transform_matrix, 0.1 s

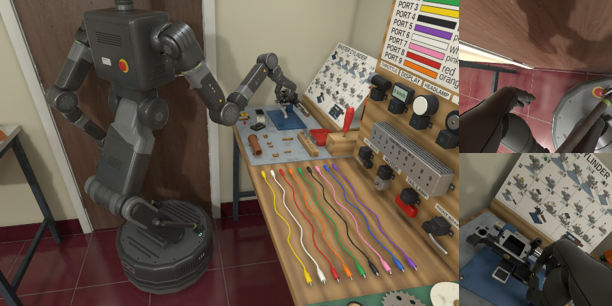R 481 -421 936, 2 2 -100, 70 -72 0, 0, tips 18 34 106, 19 55 108, 6 45 63, -10 42 56, -22 42 51. L -70 258 531, -11 -55 -83, 5 -84 54, 96, tips 15 12 123, 21 -106 124, 4 -106 125, -13 -107 122, -28 -104 102. Base. Camera -747 -974 1484, 69 49 -54, 58 -82 0
right matrix: 0.718 0.695 0.021 0.481 0.695 -0.719 0.020 -0.421 0.029 0.001 -1.000 0.936; gripper: 0.000; thumb: 0.018 0.034 0.106; index: 0.019 0.055 0.108; middle: 0.006 0.045 0.063; ring: -0.010 0.042 0.056; little: -0.022 0.042 0.051
left matrix: 0.993 0.052 -0.108 -0.070 -0.016 -0.837 -0.547 0.258 -0.119 0.545 -0.830 0.531; gripper: 0.096; thumb: 0.015 0.012 0.123; index: 0.021 -0.106 0.124; middle: 0.004 -0.106 0.125; ring: -0.013 -0.107 0.122; little: -0.028 -0.104 0.102
base: 0.000 0.000 0.000

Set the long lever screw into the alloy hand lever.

right matrix: 0.718 0.696 0.022 0.481 0.695 -0.719 0.020 -0.422 0.030 0.001 -1.000 0.931; thumb: 0.018 0.039 0.104; index: 0.020 0.050 0.106; ring: -0.011 0.042 0.056; little: -0.021 0.041 0.052
